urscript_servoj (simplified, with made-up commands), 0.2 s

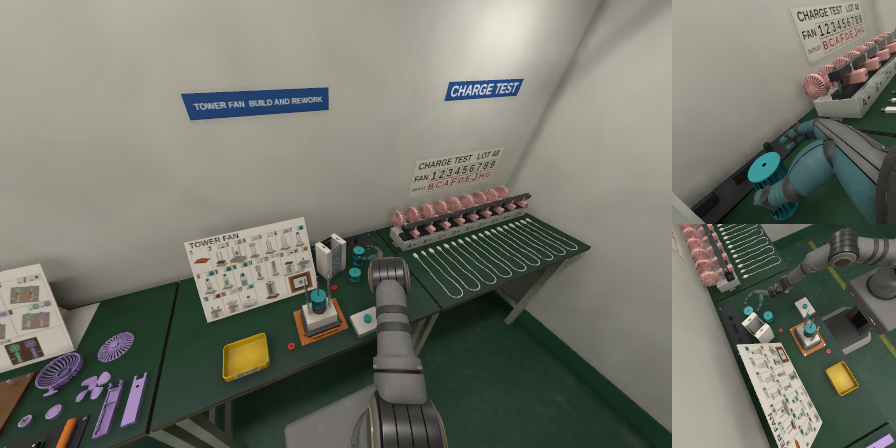R joints 23 71 -15 79 150 52 -73, 644 -248 78, 81 49 -32, 51 -86 0, 65, tips 13 1 105, 20 78 105, 6 78 105. Torso joints 569. Base. Camera 21 127 776, 75 -29 -60, -36 -93 0
servoj([0.4031, 1.2328, -0.2570, 1.3716, 2.6234, 0.9089, -1.2784])
rq_move(50)
set_thumb([0.013, 0.001, 0.105])
set_index([0.020, 0.078, 0.105])
set_middle([0.006, 0.078, 0.105])
set_torso([0.569])
set_base([0.000, 0.000, 0.0000])

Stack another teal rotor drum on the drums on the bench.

servoj([0.4328, 1.1499, -0.2892, 1.4683, 2.4148, 1.0396, -1.1939])
rq_move(52)
set_thumb([0.013, 0.000, 0.105])
set_index([0.020, 0.077, 0.105])
set_middle([0.006, 0.077, 0.105])
set_base([0.000, 0.000, -0.0003])
